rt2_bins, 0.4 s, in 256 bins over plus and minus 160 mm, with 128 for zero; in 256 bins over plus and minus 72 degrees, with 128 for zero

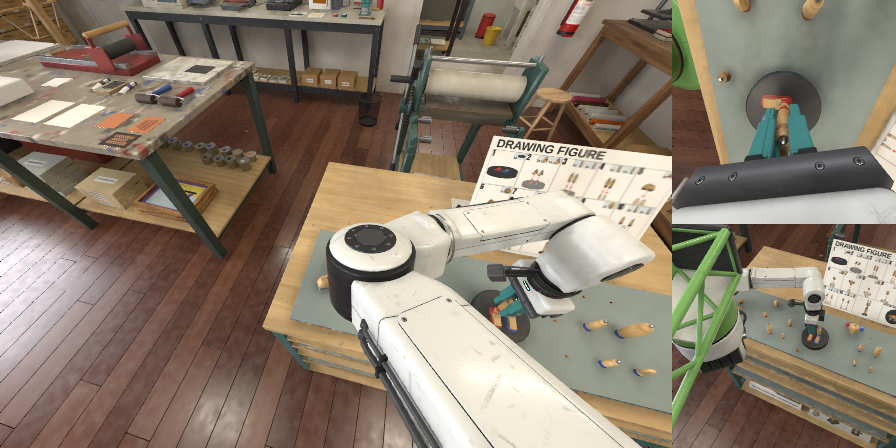R 682 -175 921, 0 -1 -100, 100 2 -1, 17. Base. Camera 518 194 1422, 62 -1 -79, -1 -100 0

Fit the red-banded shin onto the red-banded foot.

0 128 128 128 128 128 128 255 128 128 128
